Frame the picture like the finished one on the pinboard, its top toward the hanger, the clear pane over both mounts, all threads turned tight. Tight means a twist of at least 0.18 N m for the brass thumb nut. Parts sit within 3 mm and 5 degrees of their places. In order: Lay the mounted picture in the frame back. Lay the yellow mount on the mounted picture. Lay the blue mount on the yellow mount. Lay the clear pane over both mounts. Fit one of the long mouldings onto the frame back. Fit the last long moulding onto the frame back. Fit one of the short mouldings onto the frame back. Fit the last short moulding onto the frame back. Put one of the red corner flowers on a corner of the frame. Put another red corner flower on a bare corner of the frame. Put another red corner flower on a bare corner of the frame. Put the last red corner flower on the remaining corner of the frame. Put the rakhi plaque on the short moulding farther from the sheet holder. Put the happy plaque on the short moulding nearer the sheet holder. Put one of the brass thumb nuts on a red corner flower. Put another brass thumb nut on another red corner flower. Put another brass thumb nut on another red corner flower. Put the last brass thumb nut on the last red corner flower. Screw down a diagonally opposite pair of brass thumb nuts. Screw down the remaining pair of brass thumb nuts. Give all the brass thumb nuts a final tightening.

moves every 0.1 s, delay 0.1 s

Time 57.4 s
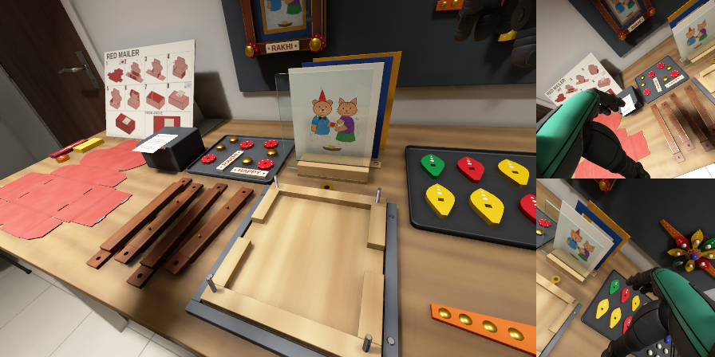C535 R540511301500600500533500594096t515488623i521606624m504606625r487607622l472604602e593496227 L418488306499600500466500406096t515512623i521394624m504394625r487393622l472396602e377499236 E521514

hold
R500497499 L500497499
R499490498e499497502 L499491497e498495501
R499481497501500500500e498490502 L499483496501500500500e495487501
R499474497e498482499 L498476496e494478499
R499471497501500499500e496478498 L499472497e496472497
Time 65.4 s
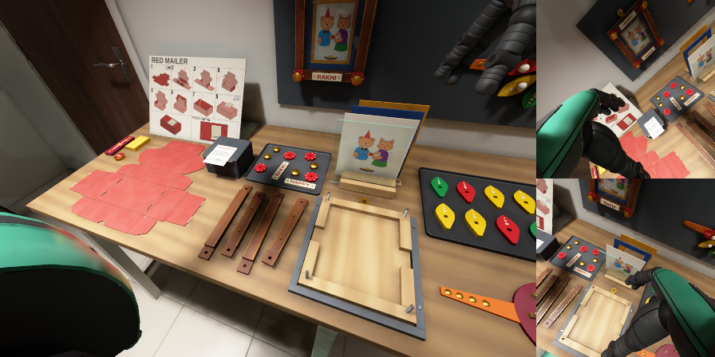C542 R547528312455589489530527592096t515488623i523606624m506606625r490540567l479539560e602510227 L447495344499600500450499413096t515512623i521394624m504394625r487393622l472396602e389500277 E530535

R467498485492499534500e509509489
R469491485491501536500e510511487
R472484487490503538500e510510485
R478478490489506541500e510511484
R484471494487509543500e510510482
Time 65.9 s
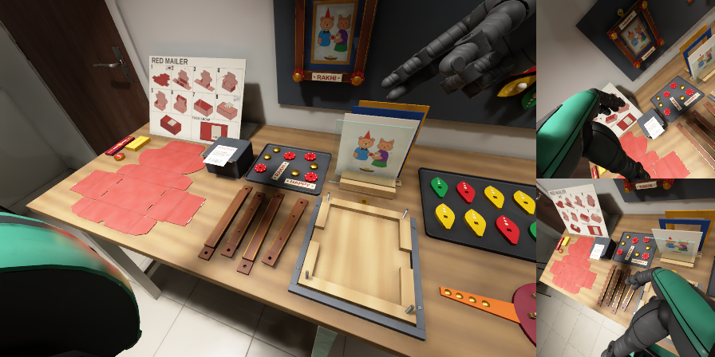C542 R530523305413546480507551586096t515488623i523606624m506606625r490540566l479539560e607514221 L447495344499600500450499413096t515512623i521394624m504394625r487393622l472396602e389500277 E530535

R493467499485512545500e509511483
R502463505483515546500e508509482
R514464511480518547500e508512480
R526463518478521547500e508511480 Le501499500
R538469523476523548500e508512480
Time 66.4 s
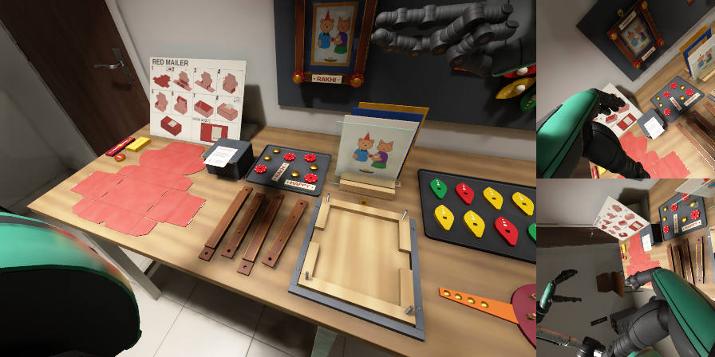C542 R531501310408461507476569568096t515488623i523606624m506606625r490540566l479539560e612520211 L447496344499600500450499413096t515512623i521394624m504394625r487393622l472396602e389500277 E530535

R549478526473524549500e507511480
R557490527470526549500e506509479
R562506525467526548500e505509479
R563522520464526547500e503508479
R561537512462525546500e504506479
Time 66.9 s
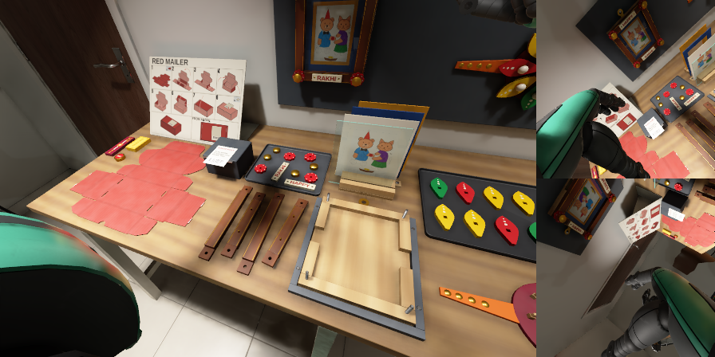C542 R562497324476431568443567548096t515488623i523606624m506606625r490540566l479539560e614524200 L447495344499600500450499413096t515512623i521394624m504394625r487393622l472396602e389500277 E530535

R555552503461525545500e502508479
R546565493459523543500e502509480
R537570482459522541500e501507481
R527576471459520539500
R518572463460520537500
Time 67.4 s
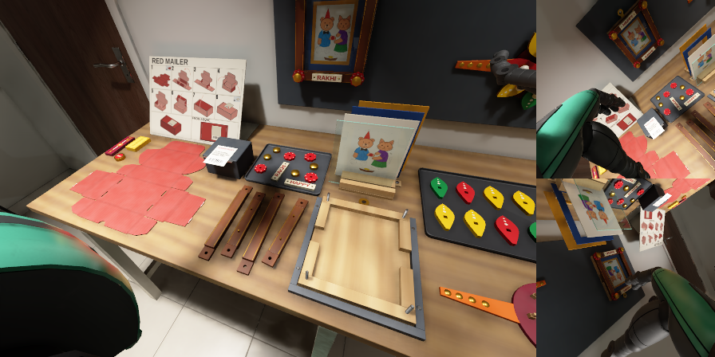C542 R585527322536490593420547537096t515488623i523606624m506606625r490540566l479539560e615527192 L447495344499600500450499413096t515512623i521394624m504394625r487393622l472396602e389500277 E530535

R511567457461519536500
R505559453463518534500
R500550451465517533500
R497540452468516531500
R495530454471515529500
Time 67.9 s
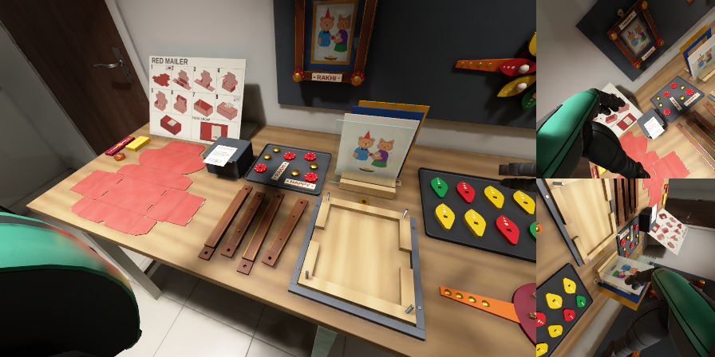C542 R588561298543567560411520542096t515488623i523606624m506606625r490540566l479539560e614530183 L447495344499600500450499413096t515512623i521394624m504394625r487393622l472396602e389500277 E530535

R494522458473514526500 L500500500
R493516462476513524500
R494510467479512521500
R494505472482510518500
R495502477485508515500
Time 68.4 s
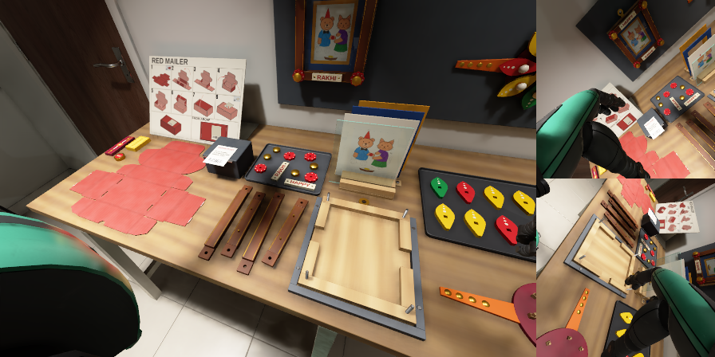C542 R584571277517597518418504557096t515488623i523606624m506606625r490540566l479539560e613533176 L447495344499600500450499413096t515512623i521394624m504394625r487393622l472396602e389500277 E530535

R495500482488506513500
R496500486491505510500
R498499491494503506500
R499499495
R500499499499500501500
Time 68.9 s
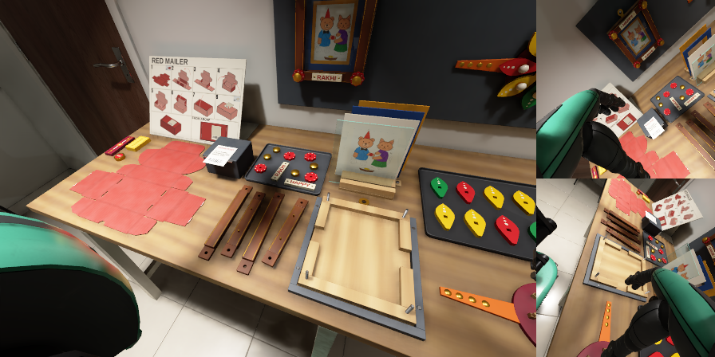C542 R582571268500600500423500563096t515488623i523606624m506606625r490540566l479539560e612534173 L447495344499600500450499413096t515512623i521394624m504394625r487393622l472396602e389500277 E530535

hold
hold
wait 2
Li501500500r500507501l500501500
Li502500500m501500500r500533498l502518507
Lm502500500r502561474l505549500
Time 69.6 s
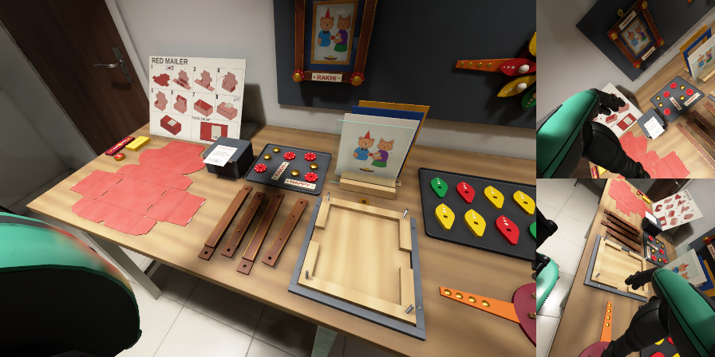C542 R582571268500600500423500563096t515488623i523606624m506606625r490540566l479539560e612534173 L447495344499600500450499413096t515512623i521394624m504394625r487395622l472396602e389500277 E530535

Li502500500r502554453l507562474
Lr504530452l505543455
Lr502507473l503515462
Lr500501492l501500480
Lr500500495
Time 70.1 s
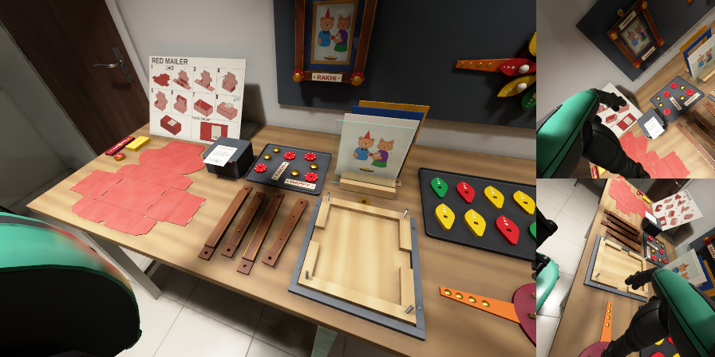C542 R581571268500600500423500563096t515488623i523606624m506606625r490540566l479539560e612534173 L447495344499600500450499413096t515512623i524395624m506394625r490460571l478461565e389500277 E530535

L500501501l501500496
L503507504498502497500r500500498
L509518510496504493500r500500498l500500499e497509506
L516532517493507487500e495515509
L524544523490509480500e494522511
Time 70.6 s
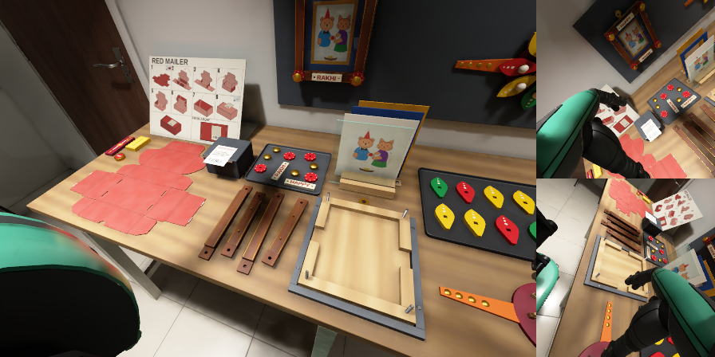C542 R581571268500600500423500563096t515488623i523606624m506606625r490540566l479539560e612534173 L449498346503600497448499415096t515512623i524395624m506394625r490460567l479461560e388502279 E530535

L531555526487509474500e493531515
L536562526485507469500e494537517
L540566525483503465500e494542517
L542568523482499464500e496545516
L541566521481494465500e498545514
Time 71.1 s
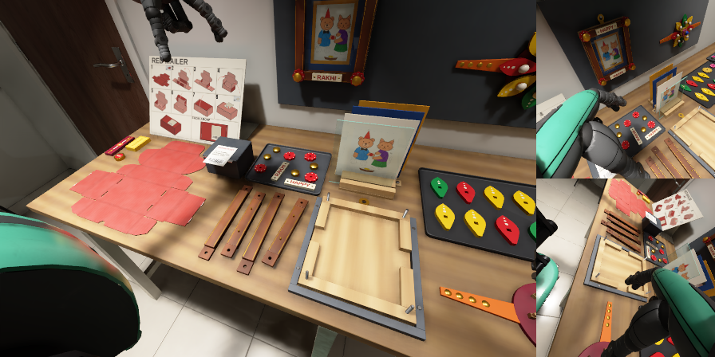C542 R581571268500600500423500563096t515488623i523606624m506606625r490540566l479539560e612534173 L468528357549582470439508421096t515512623i524395624m506394625r490460566l479461559e385521287 E530535

L538566518480490469500e501545513
L534562515480487474500
L528556511482487480500
L521548507484489486500
L514535504489491491500
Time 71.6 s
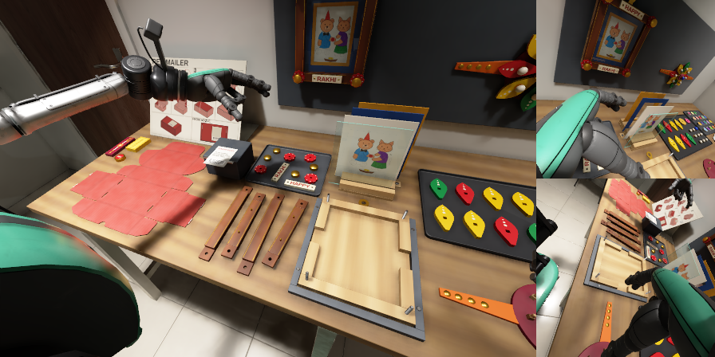C542 R582572268500600500423500563096t515488623i523606624m506606625r490540566l479539560e613534173 L485555364582542462455505411096t515512623i524395624m506394625r490460566l479461559e387537292 E530535

L508520502494495495500
hold
hold
hold
hold
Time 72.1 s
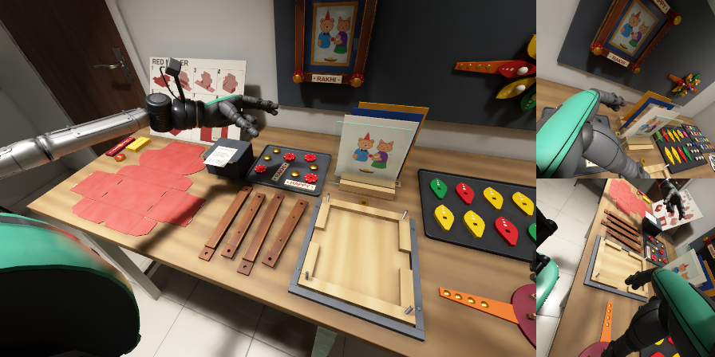C542 R582572268500600500423500563096t515488623i523606624m506606625r490540566l479539560e612534173 L489564366588531464463499407096t515512623i524395624m506394625r490460566l479461559e388543293 E530535

R500513499t500502500i500495501m500498500 L508507503t500499500i500504501m500502500e505511505
R499525499t500507501i500490501m500493500 L518516508t500493501i500510501m500507500
R500534499t500512501i501486501m500488500 L529525513t500489501i500514501m500512500
R500534501t500514501i501488500m500488500 L535530516t500486501i500512500m500512500
R500534500t500511500i500489500m500488500 L539534516t500487500i500511500m500512500
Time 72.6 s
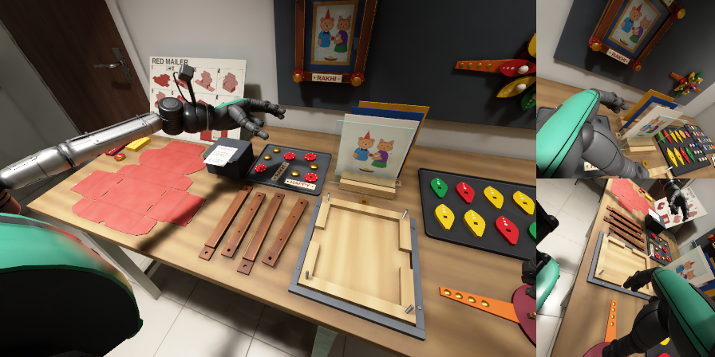C542 R581580268500600500423500563088t515495624i523595626m506599625r490540566l479539560e612535173 L495569369588531464463500407088t515506624i524405626m506401625r490460566l479461559e392552297 E530535

R500530499t500509500i500489500m500488500 L540535516500500500500t500488500i500511500m500512500
R500519499t500511500i500488500m500488500 L540535516t500487500i500511500m500512500
Rt500513500i500489500m500488500 L540533515t500487500i500511500m500512500
Rt500511500i500495500m500488500 L540528512t500489500i500511500m500512500
Rt500509500i500495500m500495500 L540522508t500491500i500506500m500510500
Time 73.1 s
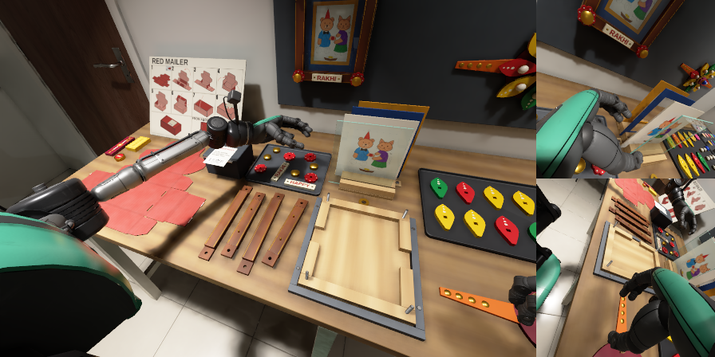C542 R581592268499600500423500563050t515513624i524577626m506580625r490540566l479539560e612537172 L515585377588530463462499408049t515485624i524423626m506420625r490460566l479461559e411569305 E530535

Rt500502500m501496500 L535516504t500498500i500504500m500505500e530509509
Rt500503500 L528510502t500497500m500503500e522505507
Rt500504499i500497499m500496499r500500499l500500499 L516505501i500503499e512502504
Rt500501500i500500499m500499500l501500500 Lt500492499i499505499m500505499r500499498l500500498e505501502
Ri500501500 Lt500499500i500501500m500501500r500499500l501500500
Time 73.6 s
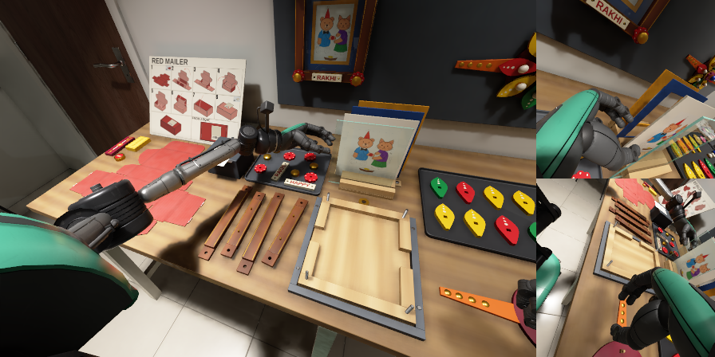C542 R581591268500600500423500563035t515522624i524571625m507572625r490540566l479539560e612537172 L530593379588530464462499407033t515477624i524430625m506430625r490460566l479461559e425573309 E530535

Rt500499500 Li500498500m500499500r500500501l500500501
Ll500500501
hold
L501500499t500497500i500502500m500503500
L509500496501500499500t500494500i500503500m500505500
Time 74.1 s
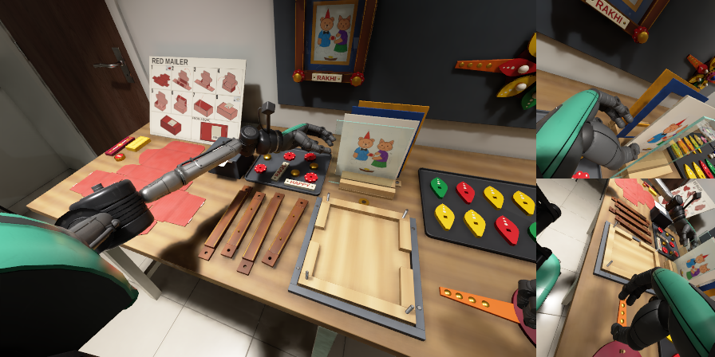C542 R581591268500600500423500563035t515522624i524572625m507572625r490540566l479539560e612537172 L530593379588530464463499407031t515476624i524430625m506430625r490460566l479461560e425573309 E530535

L517500492i500504500
L523500490502500499500t500495500i500504500m500505500
L522500491502499500500i500504500
L514500494i500504500
L505499497t500498499i500501500m500502499r500500499
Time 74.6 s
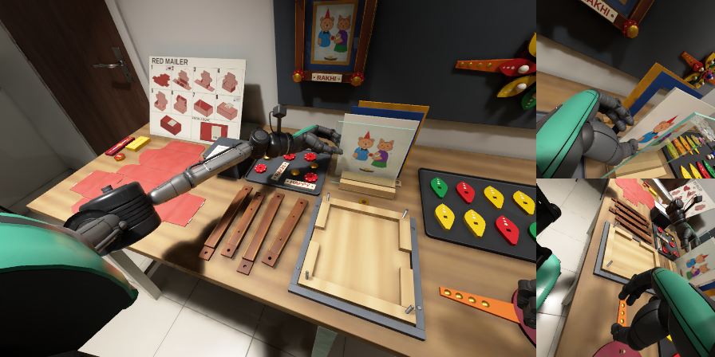C542 R581591268500600500423500563035t515522624i524572625m507572625r490540566l479539560e612537172 L538593376589530465463502407017t515468624i524436625m506437625r490460566l479461560e428575309 E530535

Lt501493498i499503499m500504498r500500497l500500498
Lt500502500i500501500m501500500r499500500l501500500
Lr500500501l500500501
L500500500t500506502i501498501m500498501l500500501
Lt500499501i500503500m500504500
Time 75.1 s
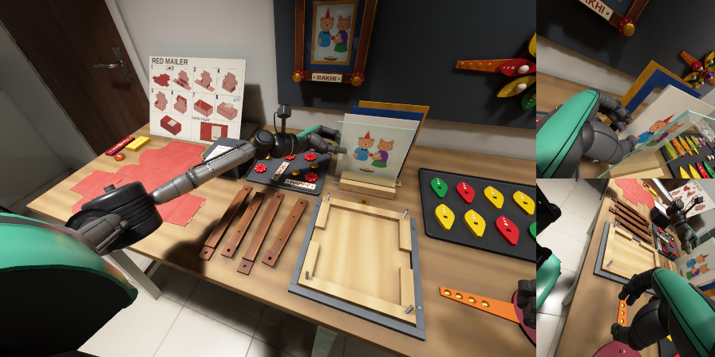C542 R581591268500600500423500563035t515522624i524572625m507572625r490540566l479539560e612537172 L539593375589530466463502407012t515465623i524438625m507438625r490460566l479461560e429575309 E530535

Li500504500m500504500
Lt500495500i500505500m500504500
Lt500496500i500504500m500504500
Lt500496500i500504500m500504500
Lt500496500i500505500m500505500
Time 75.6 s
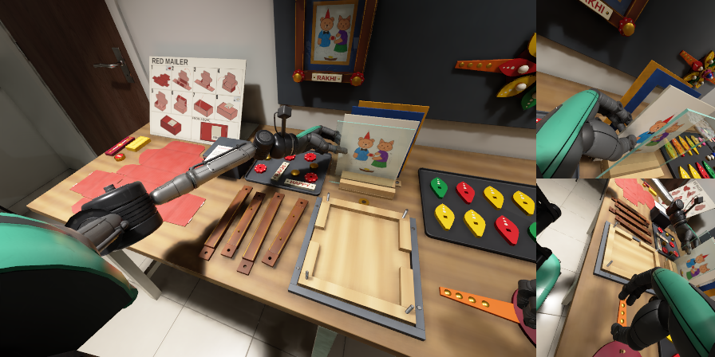C542 R581591268500600500423500563035t515522624i524572625m507572625r490540566l479539560e612537172 L540593375589530466463502407005t515462624i524443625m506443625r490460566l478461560e429575309 E530535

Lt500496500i500505500m499500500
Lt500499499i500501499m500501499
Lt501487494i498505497m499506496r500500498l500500499
Lt502476489i497511495m499512494r500500497l501500497
Lt503471486i496514494m499514493
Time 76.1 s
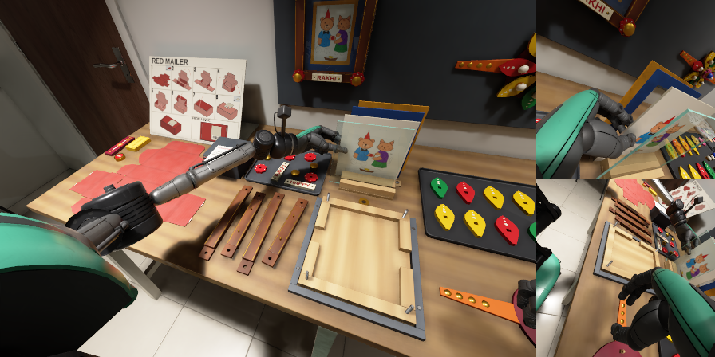C542 R581591268500600500423500563035t515522624i524572625m507572625r490540566l479539560e612537172 L540593375589530466463502407000t515460624i524446625m506445625r490460566l478461559e429575309 E530535

Lr500500497l501499497
L500492500r500500497
L500479500r500500497l500500498e493486507
L500461500r500500497l500500498
L500447500
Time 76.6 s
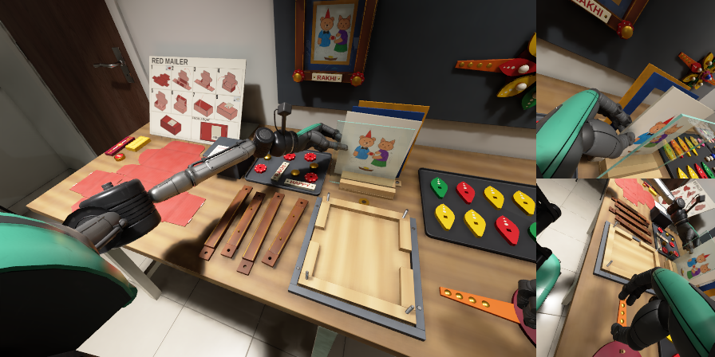C542 R581591268500600500423500563035t515522624i524572625m507572625r490540566l479539560e612537172 L540588375589531466464502407000t515458624i522446625m507446625r490460561l479460555e426570311 E530535

L500438500r500499497l500499498
L500434500
L500433500e494464510
L500432500i499515493r499499499l500499498
L500432500
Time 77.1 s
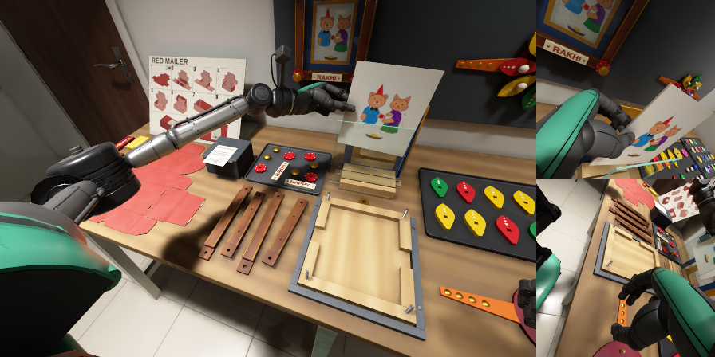C542 R581591268500600500423500563035t515522624i524572625m507572625r490540566l479539560e612537172 L540561375589531466464502407000t515458624i522446625m507446625r490459558l479459553e423557316 E530535

L500433499500501500500
L498437495497500502500i495512494m497514492r500499499
L495445488492498506500
L492463478485497510500
L489484470480496514500i498515494m503512494r500499499e489473497
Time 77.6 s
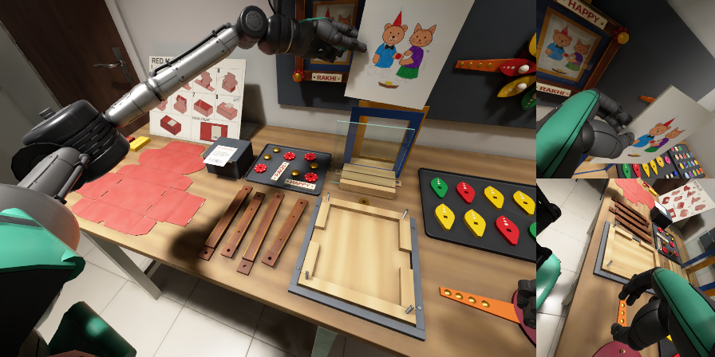C542 R581591268500600500423500563035t515522624i524572625m507572625r490540566l479539560e612537172 L539530373588533465464496407000t514458624i523446625m502447624r490458556l478458551e423542319 E530535

L487501466477495516500
L486507465476494517500
L486510465475494517500
L487513465475495517500
L487519464475495517500
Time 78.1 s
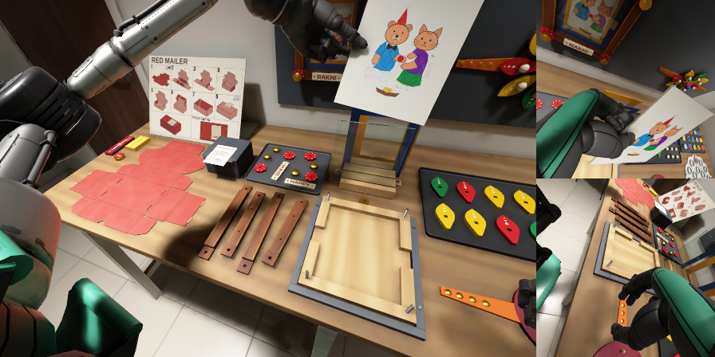C542 R581591268500600500423500563035t515522624i524572625m507572625r490540566l479539560e612537172 L532528357582541460480454413000t515459624i526447625m503447625r490457556l478458551e419532317 E530535

L488527463475495517500
L490538464477496516500e498499499
L492549466479496514500
L494557469481497513500
L494561471482497512500t502472486i494514493m503513493
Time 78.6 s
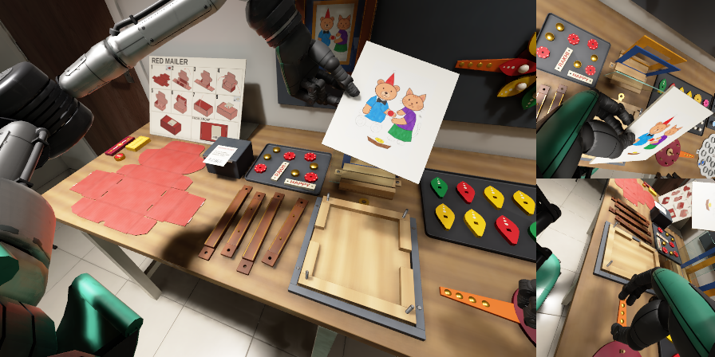C542 R581591268500600500423500563035t515522624i524572625m507572625r490540566l479539560e612537172 L526547338574544449507420440000t515459624i526447625m503447625r490457556l478458551e416533316 E530535

R500500500 L495560472483497511500
L495561473484496511500
L496559474485497510500m496510495e501514500
L496557475486497509500e502513500
L497550482490498507500
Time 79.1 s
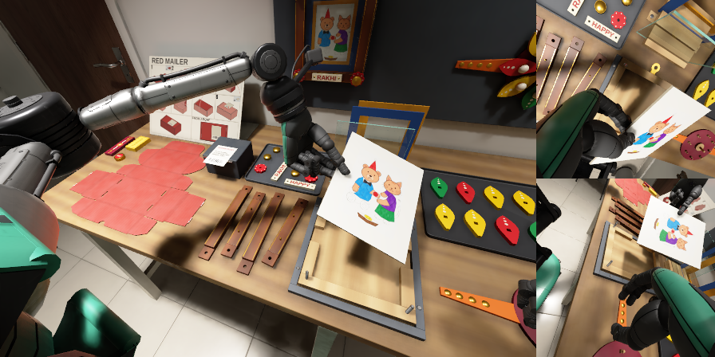C542 R581591268500600500423500563035t515522624i524572625m507572625r490540566l479539560e612537172 L524574325569543442524410463000t515459624i521446625m509447625r490457556l478458551e416539316 E530535

L498542491495499504500t504473486m499512493
L499526498
L499512500
hold
hold
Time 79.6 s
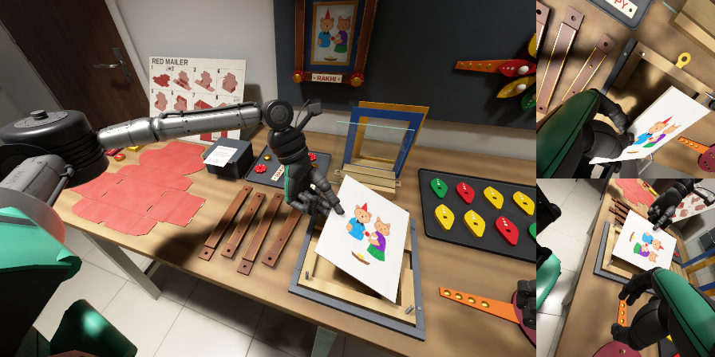C542 R581592268500600500423500563035t515522624i524572625m507572625r490540566l479539560e612537172 L523592320568541439531409472000t514459623i521446625m508447624r490457556l478458551e417544316 E530535

hold
L500499500
hold
L500498500
hold
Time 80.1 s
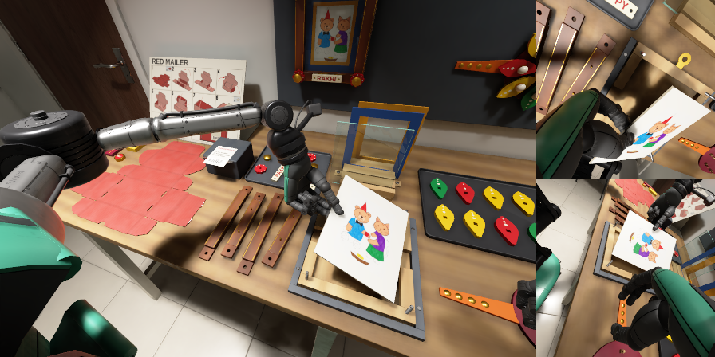C542 R581592268500600500423500563035t515522624i524572625m507572625r490540566l479539560e612537172 L523592321568542439531409472000t514459623i521446625m508447624r490457556l478458551e417544316 E530535

hold
hold
L499508501499496498500
L499516502499493497500
L498521502500494497500
L499517501500497498500
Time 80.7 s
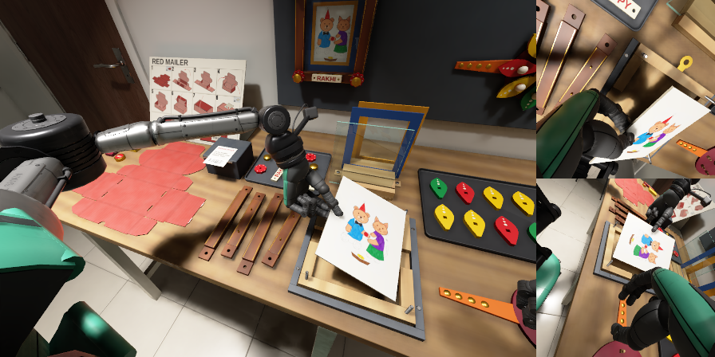C542 R581592268500600500423500563035t515522624i524572625m507572625r490540566l479539560e612537172 L523596321572539443530408474000t514459623i521446625m508447624r490457556l478458551e415546315 E530535

L500512500
L501506499m497513493
L502504496
L502504494
L501505495498498503500
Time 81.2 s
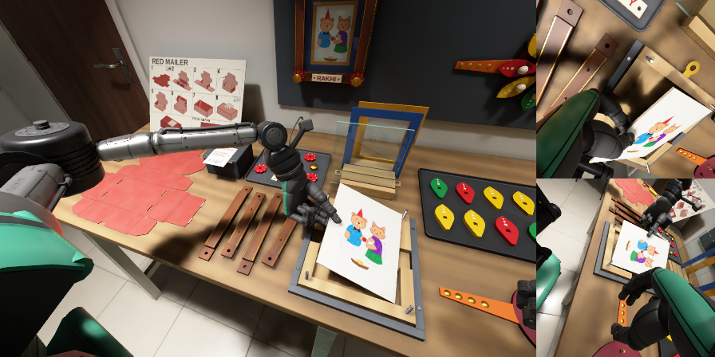C542 R581592268500600500423500563035t515522624i524572625m507572625r490540566l479539560e612537172 L523601321573539444529408475000t515459624i521447625m509447624r490457556l478458551e415547315 E530535

L500507499496497505500
L499508501494496506500
L498508501494497506500t504472486i499513494m496514492
L498505501496498504500
hold
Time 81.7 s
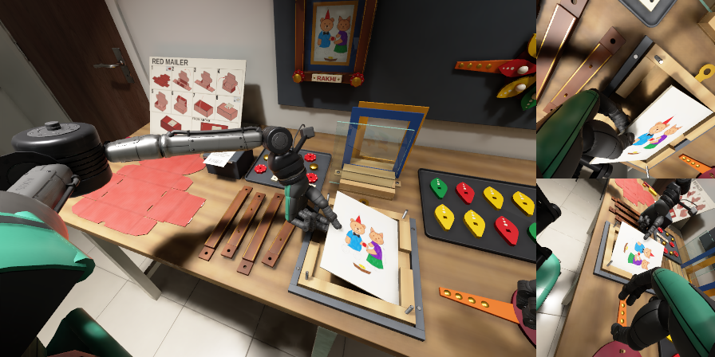C542 R581592268500600500423500563035t515522624i524572625m507572625r490540566l479539560e612537172 L523604320573540445537409483000t514459623i521447625m508447624r490457556l478458551e417549316 E530535

Lt505473487i499513494m500512494
hold
hold
L500502500502500505500t504478490i498510496m502509496
L499504501503500510500t503481492i499508497m503507497e511493506
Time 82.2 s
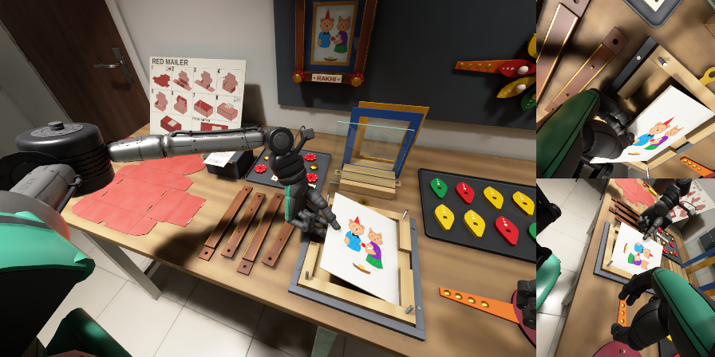C542 R581592268500600500423500563035t515522624i524572625m507572625r490540566l479539560e612537172 L523605320573541445539409484000t514459623i523447625m503446625r490457556l478458551e418549316 E530535

L500505501505501515500t502484494i499506498m502506497
L500506502506501517500t501487495
L500506501507501518500t501489496i499505498m500508496
L500506501507501518500t501490497
L501506500507501518500t501491497
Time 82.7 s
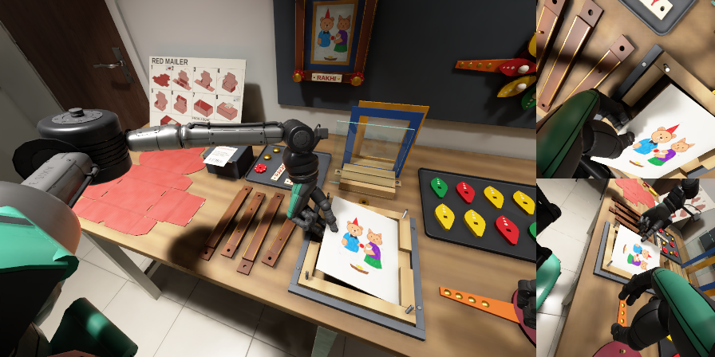C542 R581591268500600500423500563035t515522624i524572625m507572625r490540566l479539560e612537172 L522608321560561448558422476000t515458623i524446625m506444626r490457556l478458551e426545319 E530535

L502505500507500517500
L502505499507500516500t501491497i498505498
L501504499506500513500
L501503499503500509500t502491497m498509495
hold
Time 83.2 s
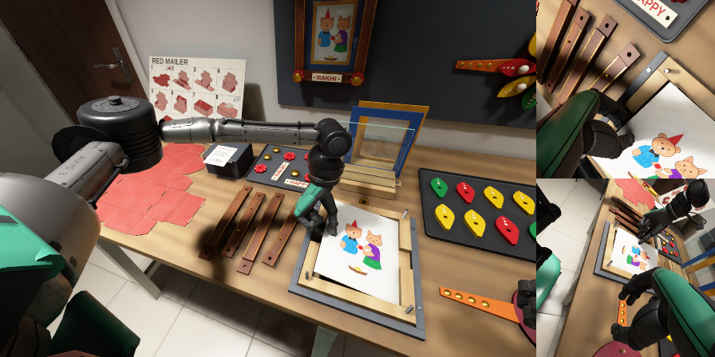C542 R581592268500600500423500563035t515522624i524572625m507572625r490540566l479539560e612537172 L522611322541580456577444469002t514459624i524442626m507443627r490457556l478458551e439543322 E530535

Lt503492497
Lm500509495
Lt504492498
L500501500501500501500t502496499i499504499m500505498
L500500500502500503500t499500500i500501500m499500500
L500500499502500504500t500501500i500499500m499499500
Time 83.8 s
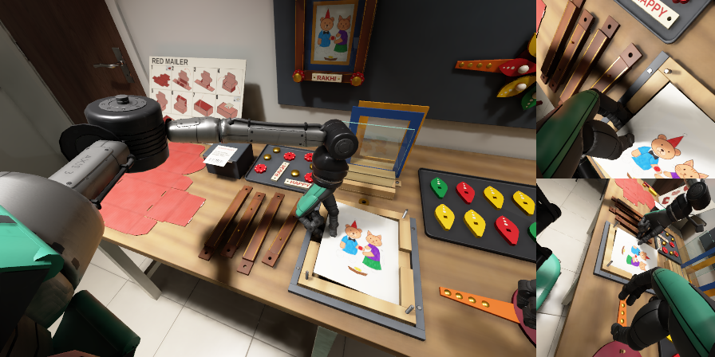C542 R581592268500600500423500563035t515522624i524572625m507572625r490540566l479539560e612537172 L522612322538582457578447469004t513460624i524441626m506442628r490457556l478458551e441543322 E530535

L501499499502501504500t500502500i500499499m499498499
L501499500502501504500t500502500i500499499m500498499
L501499500502500504500t500503500i500498499m500498499
L500499500501500504500t501510501i500493500m500493499r500501504l500501503
L500500499501500504500t502517500i500488499m500488497
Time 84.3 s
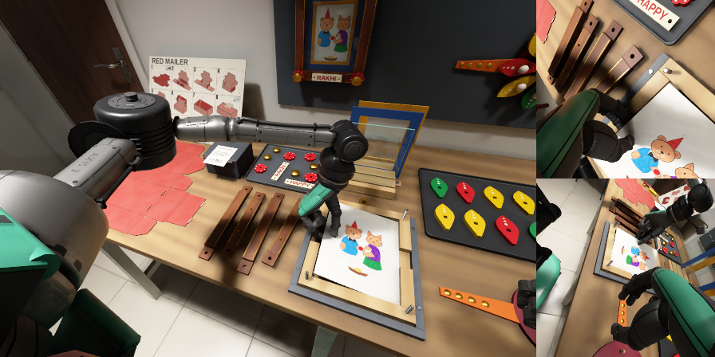C542 R581591268500600500423500563035t515522624i524572625m507572625r490540566l479539560e612537172 L522612322533585459582453467011t513463624i525438626m506438627r490457556l478458551e445543322 E530535

L501499499501500504500t502514501i499492500m501490498r500502507l501502506
L501499499502500503500t501506500i499497500m501497499
L498496501501500503500m501502500r500500503l500500503
L492492503i500502500r500500502l500500502e496492501
L487482506500500500500i500502500r500500502l500500502
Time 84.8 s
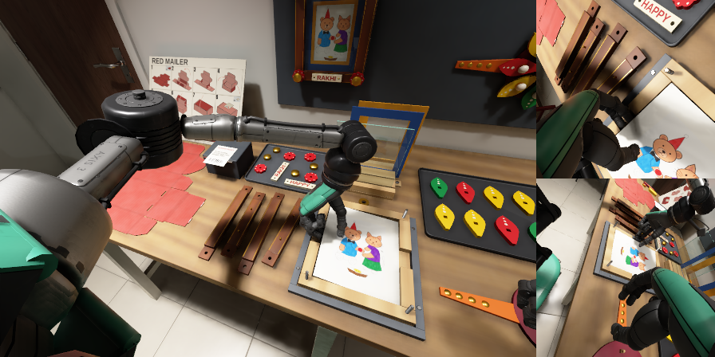C542 R581592268500600500423500563035t515522624i524572625m507572625r490540566l479539560e612537172 L521611322527588461584458466033t515477624i524429626m507429625r490459563l478460557e447542322 E530535

L482471509501501499500
L485466516504504494500r500500502
L491471527509509488500
L499480536513513482500
L504489539515514480500
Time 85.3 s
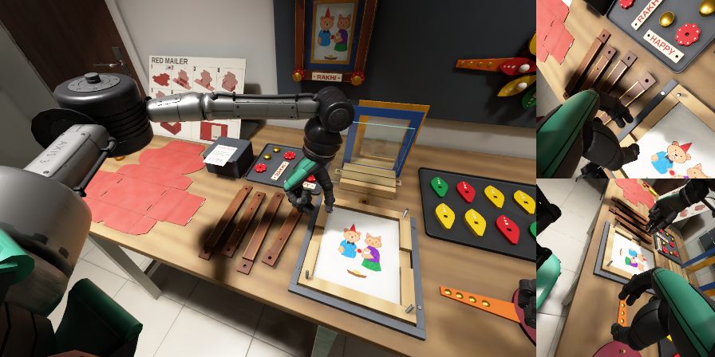C542 R581591268500600500423500563035t515522624i524572625m507572625r490540566l479539560e612537172 L516597332536587467573451453032t515477624i524431626m507430625r490459566l478461559e434535322 E530535

L507494540516515479500
L507496540516515478500e471503492
L507495540516515478500e472504491
L507495540516515478500e475507491
L508497540516515478500e478510491
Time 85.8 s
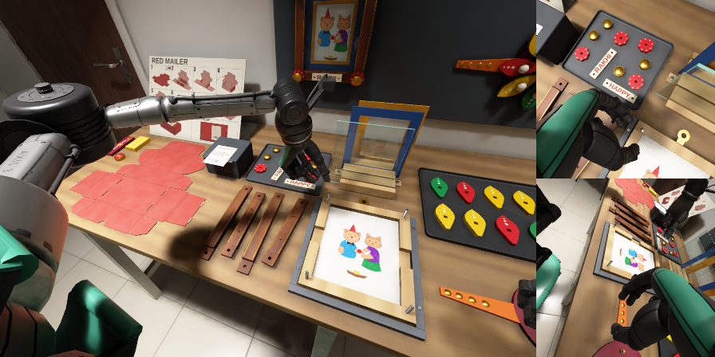C542 R581591268500600500423500563035t515522624i524572625m507572625r490540566l479539560e612537172 L520594351557578476542447426032t515477624i524431626m507430625r490459566l478461559e423536319 E530535

L508497541516515477500
L508497541516515477500
L508498541516515477500
L508497540515514478500
L507497537514513480500
